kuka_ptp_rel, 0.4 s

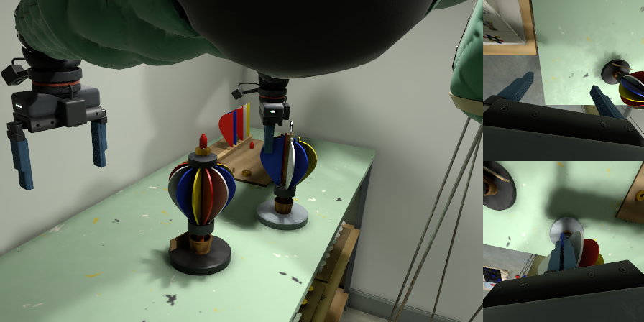R joints 92 14 -124 113 78 -59 61, 561 80 200, -1 0 -100, 64 -77 0, 3. L joints -4 80 -8 112 76 -82 23, 579 622 291, 0 0 -100, 0 -100 0, 110. Torso joints 929. Base. Camera 14 948 547, 55 -76 -35, -80 -60 6

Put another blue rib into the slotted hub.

R: PTP_REL {A1 -0.01, A2 0.05, A3 -0.04, A4 -0.02, A5 0.07, A6 -0.04, A7 -0.12}
R: GRIP(18.1)
